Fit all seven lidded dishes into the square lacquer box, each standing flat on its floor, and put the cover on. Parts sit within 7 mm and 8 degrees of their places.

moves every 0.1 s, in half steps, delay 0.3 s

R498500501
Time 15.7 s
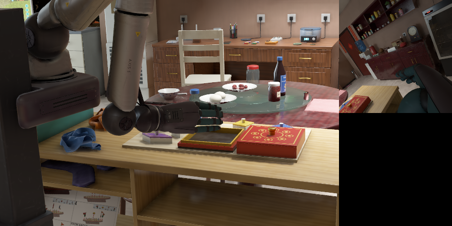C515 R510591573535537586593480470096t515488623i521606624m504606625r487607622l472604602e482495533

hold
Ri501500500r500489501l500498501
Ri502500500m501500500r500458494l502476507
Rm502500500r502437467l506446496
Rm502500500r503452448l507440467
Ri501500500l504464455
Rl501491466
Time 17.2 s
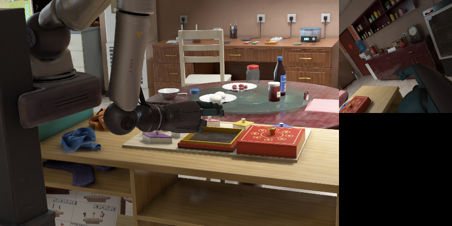C515 R511591575535537586593480470096t515488623i524605624m506606625r490540567l479539559e483495535

B562492500
B559493500
B552494501
B542495501
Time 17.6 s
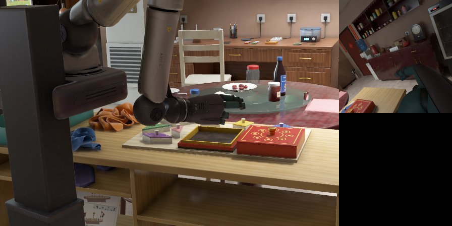C515 R528592593535537586594480471096t515488623i524605624m506606625r490540566l479539559e498496550

B529496501
B513498500
hold
hold
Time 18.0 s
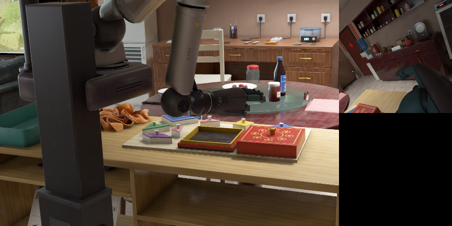C515 R543592608535537586594480471096t515488623i524605624m506606625r490540566l479539559e514495566

hold
hold
hold
hold
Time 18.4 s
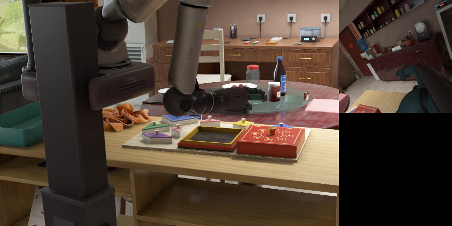C515 R543591608535537586593480470096t515488623i524605624m506606625r490540566l479539559e516495568

hold
hold
R498502501
R498510501e500510500
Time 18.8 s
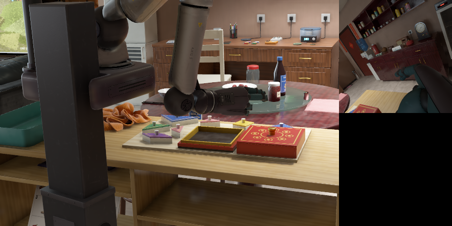C515 R544592609535537586594480471096t515488623i524605624m506606625r490540566l479539559e516495569

R498522501e500524500
R498538501e500538500
R498552501e502554499
R498564501e505566496
R498564501e503564497
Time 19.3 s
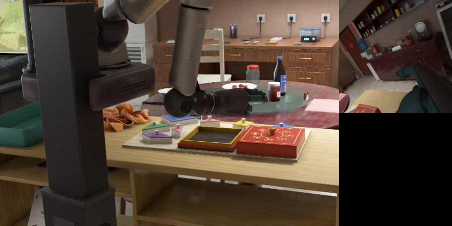C515 R544593609535537586594480471096t515488623i524605624m506606625r490540566l479539559e516497569

R498562501e503564497
R498556501e500556500
R499556503e500558500
R499556503e500556500
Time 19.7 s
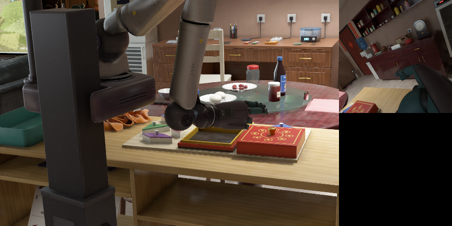C515 R543602609535537586594480471096t515488623i524605624m506606625r490540566l479539559e517506568

R499556503e500556500
R498554501e501554502
R498554501e500554500
R498552501e500552500
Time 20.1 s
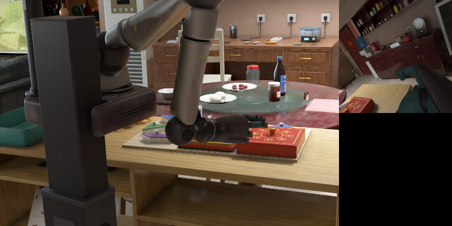C515 R544612609535537586594480471096t515488623i524605624m506606625r490540566l479539559e517516568

R498552501e500552500
R498550501e498550501
R498544501e495544504
R498532501e493532505
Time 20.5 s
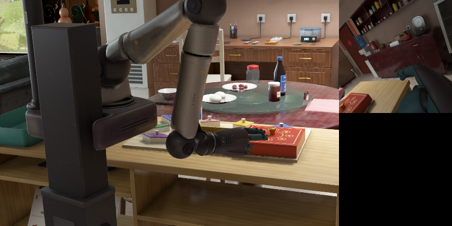C515 R544621609535537586594480471096t515488623i524605624m506606625r490540566l479539559e517525568

hold
hold
hold
hold
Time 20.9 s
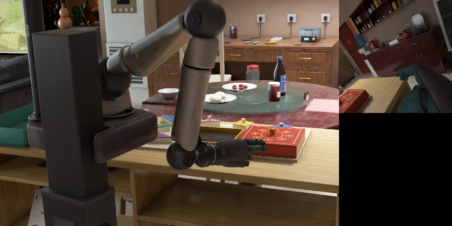C515 R543628609535537586594480471096t515488623i524605624m506606625r490540566l479539559e516532568

R503500507t500508501i500489501m500492500
R509500520496498500500t500512501i500485501m500488500
R521500550489496500500t500514501i500487500m500488500
R534498581483494501500t500512500i500489500m500488500
R547496612478492500500t500512500i500488500m500488500
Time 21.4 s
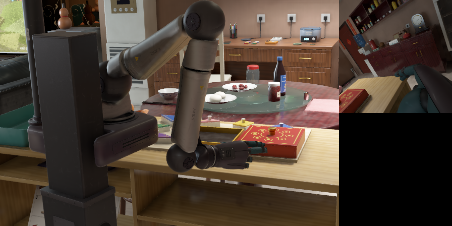C515 R544629609535537586594480471096t515490624i524602625m506604625r490540566l479539559e516533569

R555496631474490500500t500513500i500489500m500488500
R560496642471490499500t500505500i500495500m500494500
R561496646471490499500t500503500i500498500m500495500
R562494647471490499500t500503500i500499500m500496500
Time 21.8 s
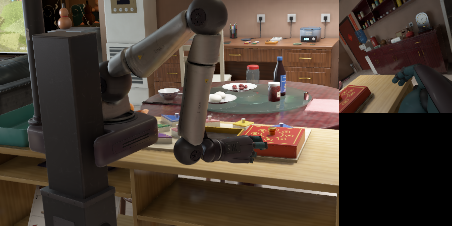C515 R548629619532543584594479475063t515507624i524583626m506587625r490540566l479539559e519530577

R562494647471490499500t500507499i500495499m500496499r500500499
R561494646471490499500t500502500i500499500m500499500r500501500
R561494646470490500500i500501500
R561494646470490500500
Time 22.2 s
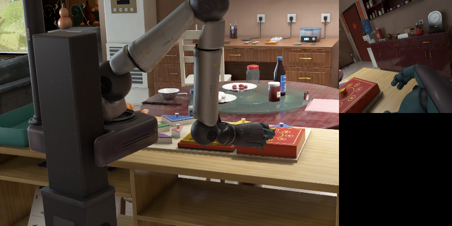C515 R559629642527556578596475484049t515514624i524578625m506579625r490540566l479539559e521523595

R562494647470488500500
R560494648471488499500
R562494647471490499500
R561494646471490499500
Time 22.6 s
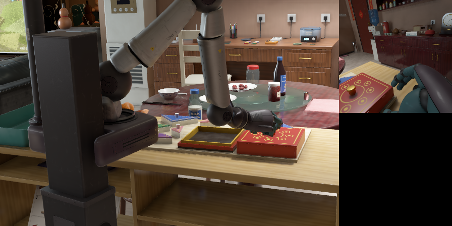C515 R569629665523568569596473494046t515517624i524577625m506578625r490541566l479539559e519518613

R561494646471490499500
R561494646471490499500
R561496646471490499500
R562502647471490499500
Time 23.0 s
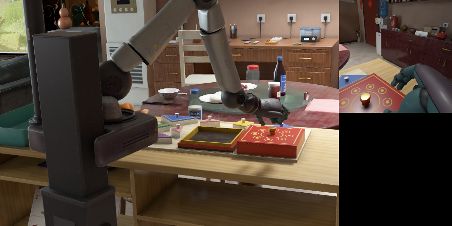C515 R580629688519579559596473505046t515516624i524577625m506578625r490541566l479539559e517518630

R561512646471490499500
R557526636473490498500
R549534622476490499500
R535532589482494499500
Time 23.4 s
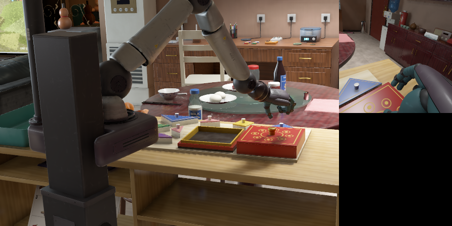C515 R591629711515587547596475515046t515516624i524577625m506578625r490541566l479539559e514523648

R521524556488496498500
R513512525
hold
hold
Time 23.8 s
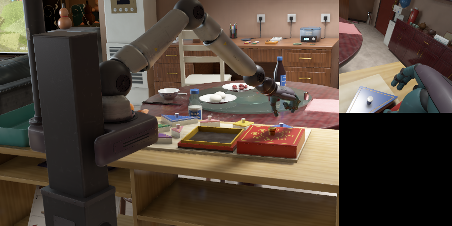C515 R599634731512593535595479523046t515516624i524577625m506578625r490541566l479539559e510537667

hold
hold
R498500496
R497508503t500505500i500495500m500495500
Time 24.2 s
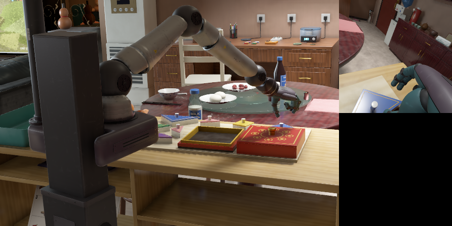C515 R601636735513594533595479524046t515516624i524577625m506578625r490541566l479539559e508541671

R495520515
R492536527t500505500i500495500m500495500
R491550534t500504500i500496500m500495500
R492554532t500504500i500496500m500495500
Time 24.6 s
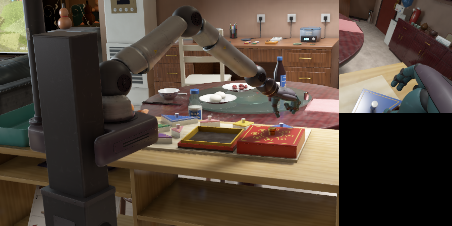C515 R601637735513594533595479524041t515519624i524574625m506575625r490541566l479539559e508542671

R494552522t500504500i500496500m500495500
R497540512t500504500i500496500m500495500
R497528503500500500500t500505500i500496500m500495500
R498514501t500505500i500496500m500495500
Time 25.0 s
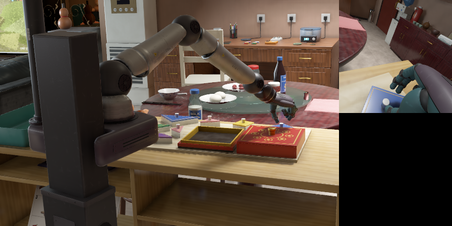C515 R600644740513594532595479524030t515524625i524569625m506569625r490541566l479539559e507549676

R499506498t500505500i500496500m500495500
Rt500505500i500495500m500495500
R499504498t500505500i500495500m500495500
Rt499505500i500495500m500495500
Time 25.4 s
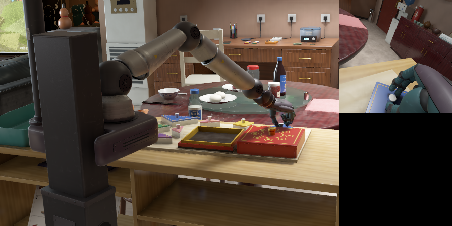C515 R599649742513594532595479524018t515530625i524564625m506562626r490541566l479539559e507554678

Rt499499500i500495500m500495500
Rt499503499i500498499m500499499
R498504496t500507498i499497499m500497498r500500499l500500499
Rt501513496i499496498m500496497r500500497l500500497
Ri498494498m500495497
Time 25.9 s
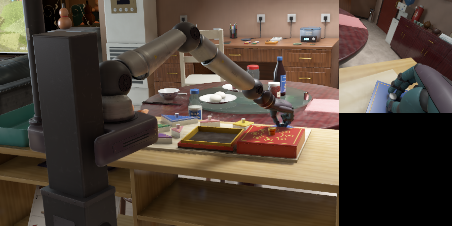C515 R599649742513594533595479524009t516533625i524558626m506556626r490541566l479539559e507555678

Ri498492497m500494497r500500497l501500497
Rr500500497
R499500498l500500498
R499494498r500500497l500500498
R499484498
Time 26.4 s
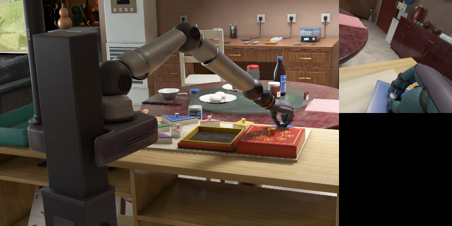C515 R599650742513594532595479524006t516537624i524559626m506556625r490541563l479539556e507555678

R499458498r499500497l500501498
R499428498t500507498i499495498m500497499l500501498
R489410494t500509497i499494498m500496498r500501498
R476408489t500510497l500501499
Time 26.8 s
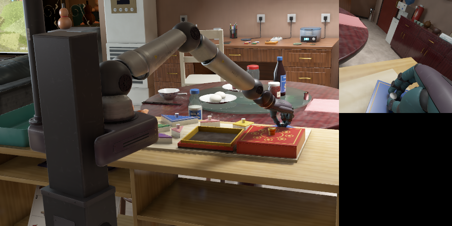C515 R599649741513594532595479524006t516536624i524559625m506555625r491540559l479540553e507555678

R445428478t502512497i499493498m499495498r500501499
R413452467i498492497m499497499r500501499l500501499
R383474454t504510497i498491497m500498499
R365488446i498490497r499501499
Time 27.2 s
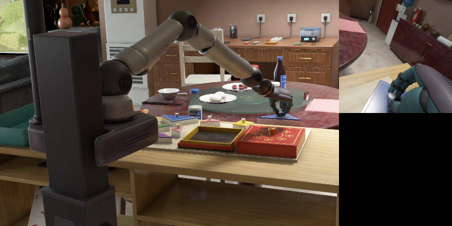C515 R597636741513594532595479524005t514536624i524560626m506553624r490541557l478541551e504545676

R357494443
R354498442
R354498442
R354498442e406450498
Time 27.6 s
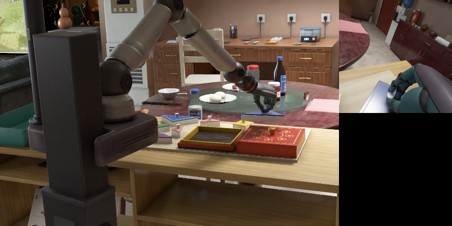C515 R579632734513594533595478524003t513537624i524560626m506550622r490542556l478542551e494530675

R354498442t505509497r500501500e403456497
R354500442e404462495
R361506443
R372514448
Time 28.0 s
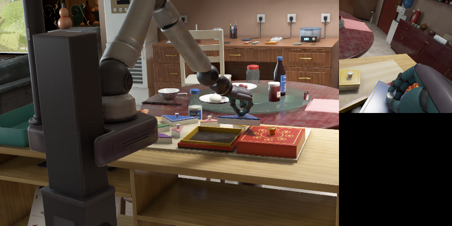C515 R556632726513594533595478524003t513537624i524560626m506550622r489542556l478542551e481520674

R400528459
R431536470
R463534483
R485526489
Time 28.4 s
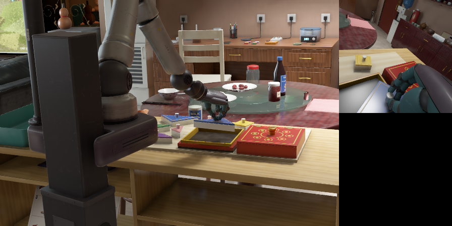C515 R533633718513594533595478524003t514537624i524560626m506550622r490543556l478542551e466514674

hold
Rt505510497i498490496
hold
hold
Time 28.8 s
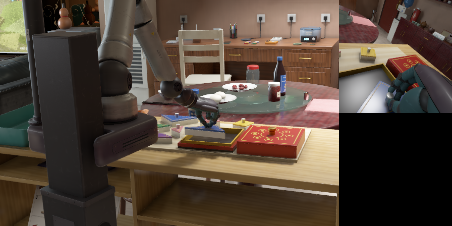C515 R527639715513594532595479524003t514537624i524560626m506550622r490543556l478542551e462516676

hold
hold
hold
R500496496
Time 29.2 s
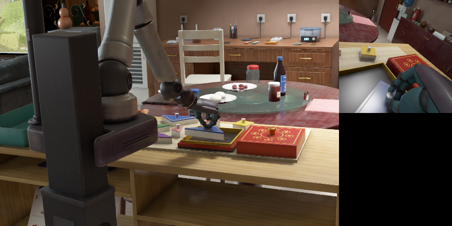C515 R527639715513594532595479524003t515536624i524560626m506550622r490543556l478542551e463517677

hold
hold
hold
R501498497502496499500
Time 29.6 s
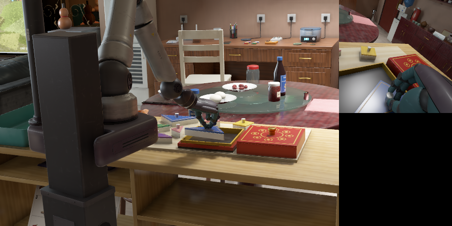C515 R527639715513594532595479524003t515536624i524560626m506550622r490543556l478542551e463517677

R502498495502492499500
R503498492504484500500
R503496492507480501500
R503496492511474500500
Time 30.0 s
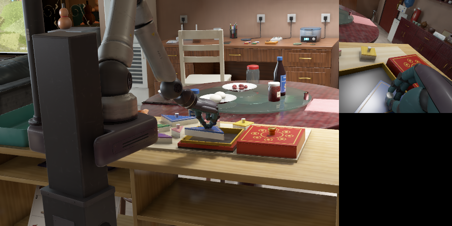C515 R527639715513594533594478525003t515536624i524560626m506550622r490543556l478542551e463517676

R503498492511472500500
R502498490511472500500
R503498492509476501500
R501498493507480501500
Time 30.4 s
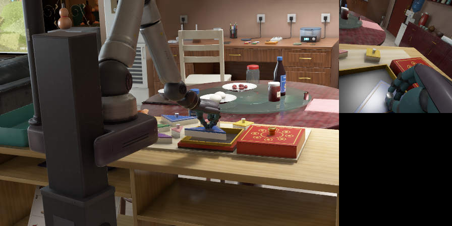C515 R527639714509592537591477535003t515536624i524560626m506550622r490543556l478542551e471516674

R500498494505486502500
R500498496504490500500
hold
hold
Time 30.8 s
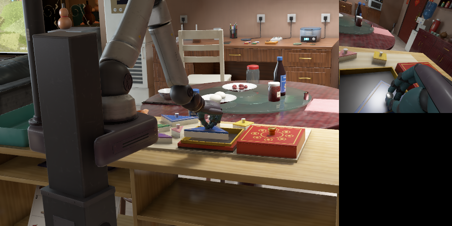C515 R527639714504591542586475546003t515536624i524560626m506550622r490543556l478542551e480516671

hold
hold
R498498496501500502500
R498502496504500505500
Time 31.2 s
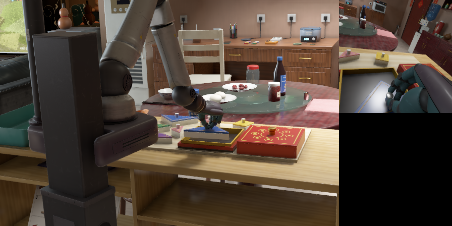C515 R527639713502590543584475548003t515536624i524560626m506550622r490543556l478542551e482516670

R498506496505500507500
R500510496
R501510497
R501510497
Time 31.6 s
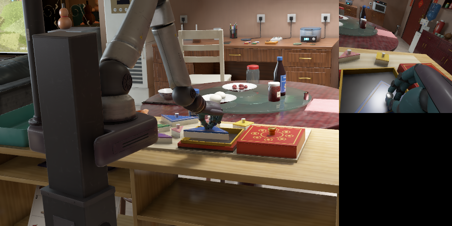C515 R527639713501590544584475548003t515536624i524560626m506550622r490543556l478542551e483516670

R501510497
R501510497
R500510496
R500510496
